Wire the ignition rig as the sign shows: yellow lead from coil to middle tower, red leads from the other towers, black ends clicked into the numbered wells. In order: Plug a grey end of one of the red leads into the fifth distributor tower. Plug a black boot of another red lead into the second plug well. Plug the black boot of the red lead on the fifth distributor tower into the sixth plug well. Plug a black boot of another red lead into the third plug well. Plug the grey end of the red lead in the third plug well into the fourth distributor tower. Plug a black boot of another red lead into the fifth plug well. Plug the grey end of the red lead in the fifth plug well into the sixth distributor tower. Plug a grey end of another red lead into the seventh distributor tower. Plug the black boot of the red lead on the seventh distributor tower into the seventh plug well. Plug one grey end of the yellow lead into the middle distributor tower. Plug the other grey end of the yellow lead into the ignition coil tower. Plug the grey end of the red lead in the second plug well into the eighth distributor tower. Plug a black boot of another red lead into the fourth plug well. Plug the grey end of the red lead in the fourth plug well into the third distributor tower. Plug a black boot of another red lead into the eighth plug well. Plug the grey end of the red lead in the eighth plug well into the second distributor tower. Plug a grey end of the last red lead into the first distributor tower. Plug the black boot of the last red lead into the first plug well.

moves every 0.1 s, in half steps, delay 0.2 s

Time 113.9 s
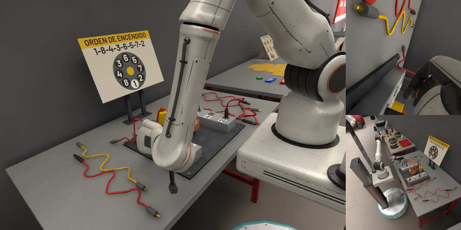C525 R483602411533541585406502535016t524541655i524593656m509562605r486557594l469555584e530474358

B482552499
B480557499
B479560500
B478560500
B479559499
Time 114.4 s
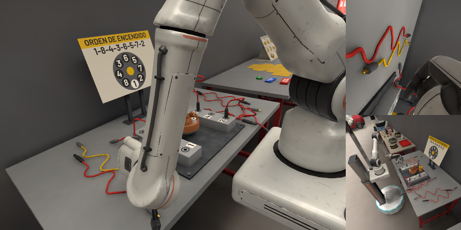C525 R472602382533540585407502535016t524541655i524593656m509562605r486557594l469555584e518474329

B480556499
B482550500
B484543500
B488535500
B492525500
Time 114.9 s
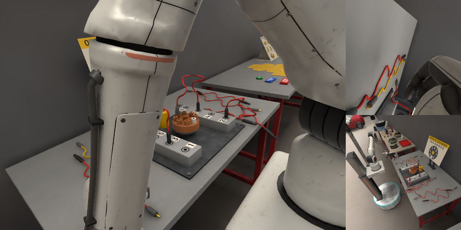C525 R461602352533540585407502536016t524541655i524593656m509562605r486557594l469555584e508474300

B495514500
hold
hold
hold
hold
